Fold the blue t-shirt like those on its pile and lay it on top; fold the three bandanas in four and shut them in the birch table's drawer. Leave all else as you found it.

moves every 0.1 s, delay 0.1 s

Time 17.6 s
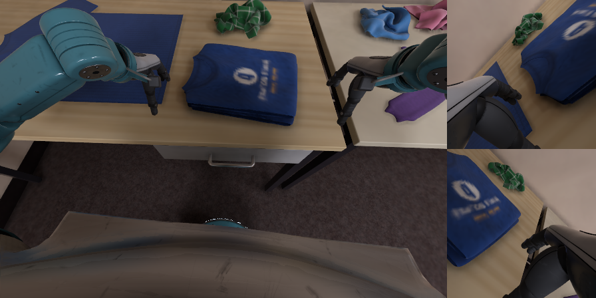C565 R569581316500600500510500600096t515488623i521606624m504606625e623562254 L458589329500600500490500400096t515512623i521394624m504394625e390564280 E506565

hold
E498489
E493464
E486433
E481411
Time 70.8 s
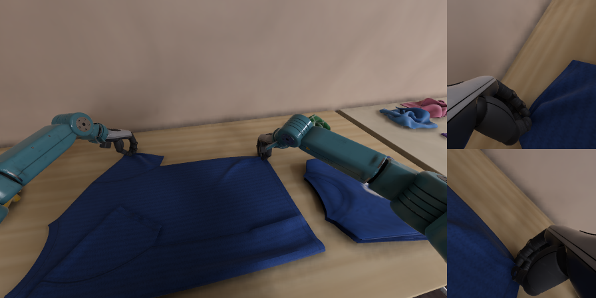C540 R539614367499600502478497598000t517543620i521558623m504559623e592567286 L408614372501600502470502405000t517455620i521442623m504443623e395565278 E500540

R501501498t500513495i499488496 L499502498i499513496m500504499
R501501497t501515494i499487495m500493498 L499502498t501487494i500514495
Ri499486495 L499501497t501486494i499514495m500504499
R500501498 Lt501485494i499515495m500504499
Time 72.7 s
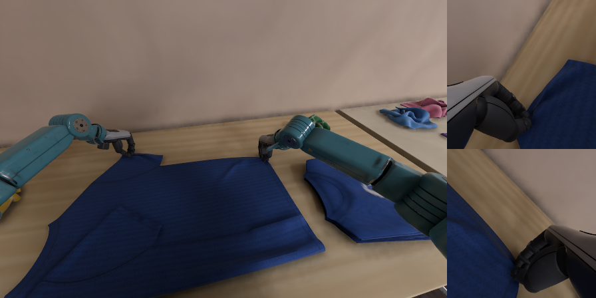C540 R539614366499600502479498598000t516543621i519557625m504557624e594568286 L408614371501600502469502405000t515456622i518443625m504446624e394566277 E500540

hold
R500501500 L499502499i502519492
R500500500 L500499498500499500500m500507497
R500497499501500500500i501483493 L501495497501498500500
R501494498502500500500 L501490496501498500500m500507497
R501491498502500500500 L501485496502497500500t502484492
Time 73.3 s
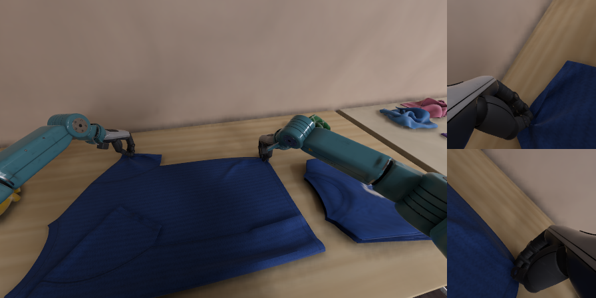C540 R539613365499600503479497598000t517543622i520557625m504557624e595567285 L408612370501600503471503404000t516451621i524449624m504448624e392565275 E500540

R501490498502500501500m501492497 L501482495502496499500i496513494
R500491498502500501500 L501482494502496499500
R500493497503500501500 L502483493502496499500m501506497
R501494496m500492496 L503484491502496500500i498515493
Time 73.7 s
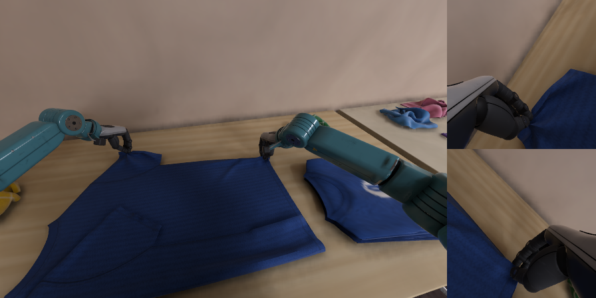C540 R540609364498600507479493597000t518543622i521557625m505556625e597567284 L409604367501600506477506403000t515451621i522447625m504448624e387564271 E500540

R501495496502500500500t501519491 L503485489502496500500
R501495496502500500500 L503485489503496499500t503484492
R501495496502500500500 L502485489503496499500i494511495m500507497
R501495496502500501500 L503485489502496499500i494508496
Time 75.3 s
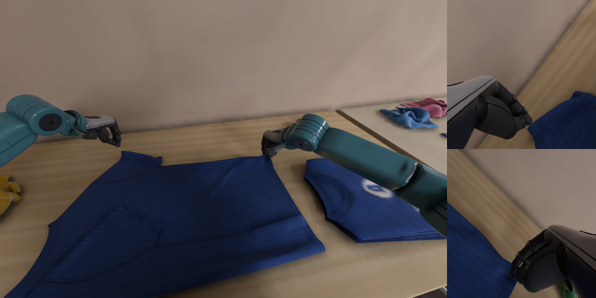C540 R540604361497599513479486597000t518543622i521557625m504556625e601566282 L411591358502599514490514401000t513449620i521454622m503446625e380560262 E500540

L499504506499502500500t500520503i503486504m499491501
L499504508499502500500i503486504m499492501e504497507
L499505508498501501500t501516502i501487502m500492501
L498505507498501501500t501506501i500494500m501496500
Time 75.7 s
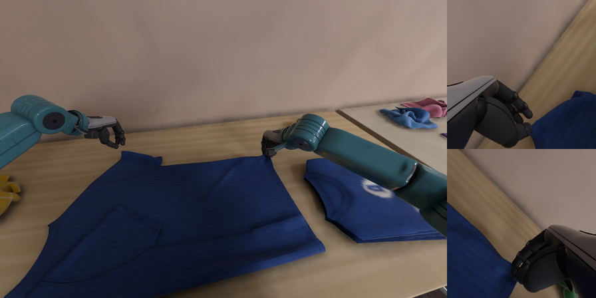C540 R540604361497599513479486597000t518543622i521557625m504556625e601566282 L411592361502599512488512402013t513467622i524440627m502439626e381560265 E500540

L498505507499502500500t501508501i499491500m501492500
L498505508499502500500t501503500i498497499m501497499
L498505508499501500500t501508501i498492500m500493500
L499505508498501500500t501503501i499497500m500497500
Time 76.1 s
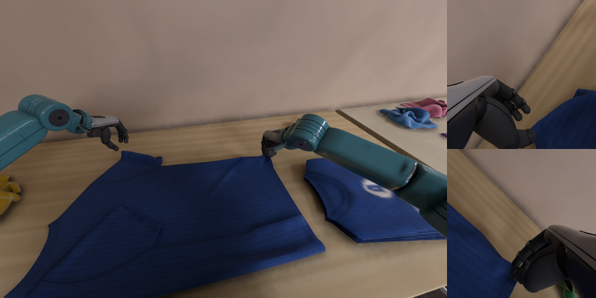C540 R540604361497599513479486597000t518543622i521557625m504556625e601566282 L410595364502600510486510402027t514474623i523432626m504432626e384560268 E500540

L499504508t501508501i499492500m500492500
L498504507499502501500t501503501i499497499m501497500
L498505507499502501500t501508500i499493499m501492499
L499506507498501500500t500507500i500493499m500493500
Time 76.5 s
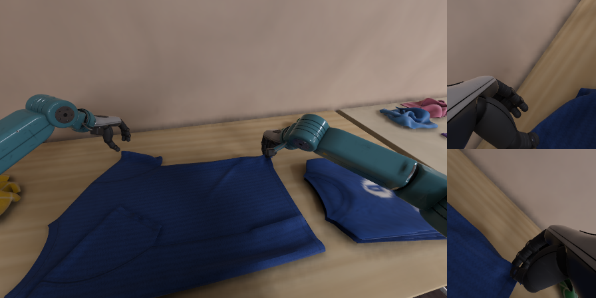C540 R540604361497599513479486597000t518543622i521557625m504556625e601566282 L409596367501600508483508402041t515481625i521425626m504425626e386561271 E500540

L499507506t500506500
L499508504499500501500i500497500m500497500
L499508504499500501500
L500508505498500500500
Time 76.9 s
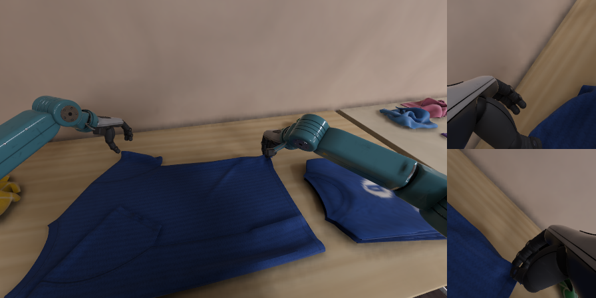C540 R540604361497599513479486597000t518543622i521557625m504556625e601566282 L409600369501600505483505402054t515487625i521419625m504419626e389561273 E500540

L499508505
L499507504499500500500
L499505503499500501500
L500503502
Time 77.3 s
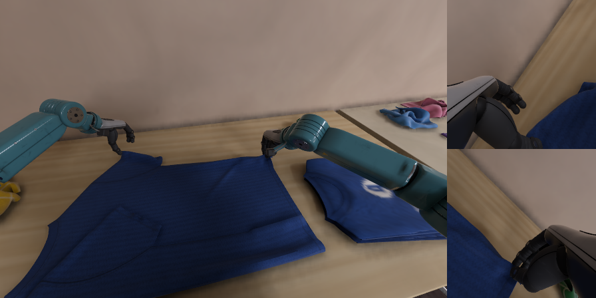C540 R540604361497599513479486597000t518543622i521557625m504556625e601566282 L409603371501600503483503402054t515488625i521419626m504418625e391562276 E500540

hold
hold
hold
L500502499
L499505498
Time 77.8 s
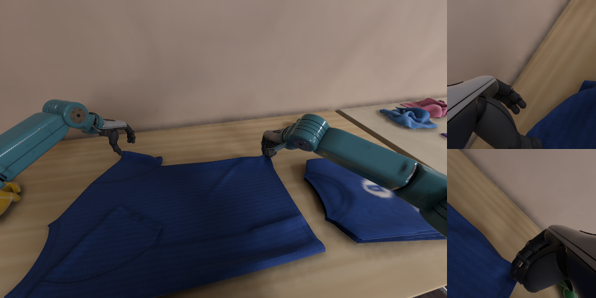C540 R540604361497599513479486597000t518543622i521557625m504556625e601566282 L409603371500600503483503402054t515488625i521419626m504418625e391562276 E500540

L499509496
L499512495
L499513495
L499513497
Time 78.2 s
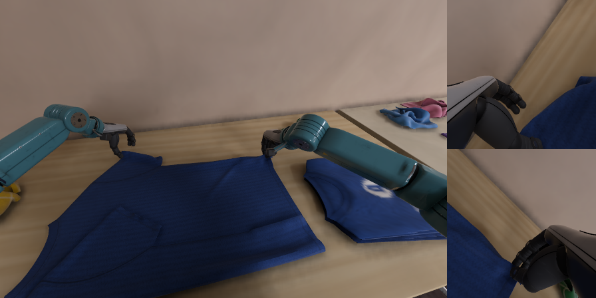C540 R540604361497599513479486597000t518543622i521557625m504556625e601566282 L408608369500600503483503402054t515488625i521419626m504418625e390564274 E500540

L500513498
L500513499
L500511500
L500508500
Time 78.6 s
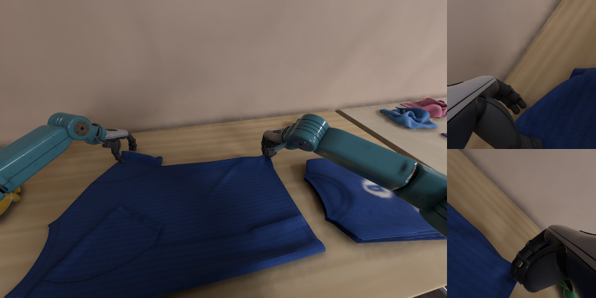C540 R540604361497599513479486597000t518543622i521557625m504556625e601566282 L408613369500600503483503402054t515488625i521419626m504418625e391566273 E500540

L500504500
hold
hold
hold
Lt501498500i500501500m500501500
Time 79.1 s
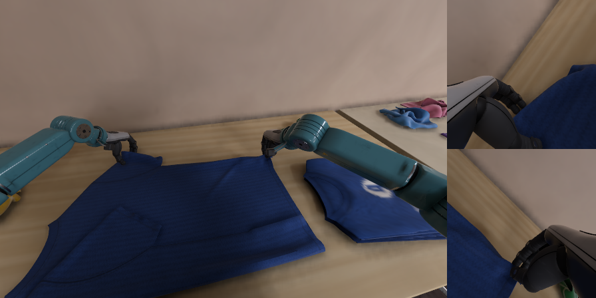C540 R540605361497599513479486597000t518543622i521557625m504556625e601566282 L408614369500600503483503402053t515487624i521419626m504419625e391567273 E500540

R500500500 Lt501493500i500504500m500502500
Lt500498500i500501500m500501500
Lt501492499i500504499m500502499
Lt500498500i500502500m500502500
Lt500496500i500503500
Lt501489499i500507500m500504500
Lt501500500i500501500m499500500
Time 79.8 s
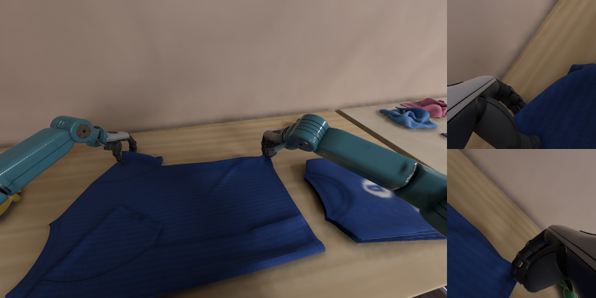C540 R540604361497599513479486597000t518543622i521557625m504556625e601566282 L408614369500600503483503402046t515484624i521424625m504422625e391567273 E500540

Lt501494499i500504499m500503499
Lt500495500i500504500m500503500
Lt501490499i500507499m500505500
Lt501487498i500508499m500505500
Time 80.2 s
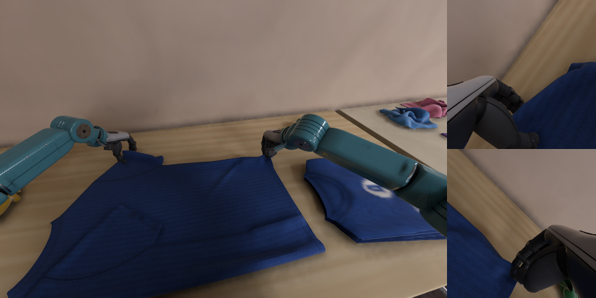C540 R540604361497599513479486597000t518543622i521557625m504556625e601566282 L408614369500600503483503402036t515478624i521429625m504425625e391567273 E500540

Lt501482495i499511497m500507498
Lt501487497i499508498m500506499
Lt500490498i500507499m500506499
Lt500497500
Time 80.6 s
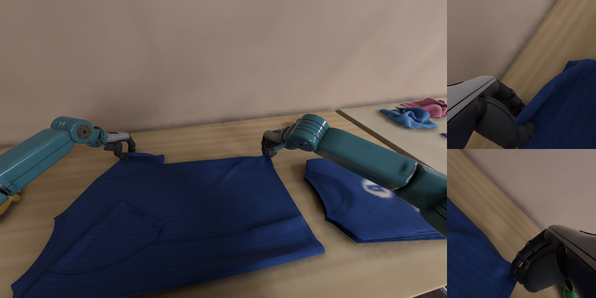C540 R540604361497599513479486597000t518543622i521557625m504556625e602566282 L408614369500600503483503402010t517461620i520440623m504433624e391567273 E500540

Lt500494498i500506499m500505499
Lt500495499m500504500
Lt501492498i500507499m500505500
Lt501493498
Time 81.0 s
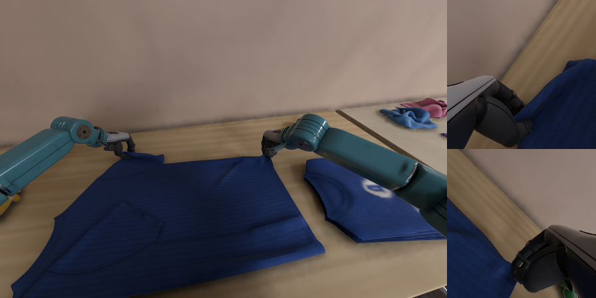C540 R540604361497599513479486597000t518543622i521557625m504556625e601566282 L408614369500600503483503402003t516458621i521442623m504438623e391567273 E500540

Lt501488495i499511496m500506498
Li499511496m500505499
Lt501485494i499513495m500505499
Lt502484494i500514495m501505499
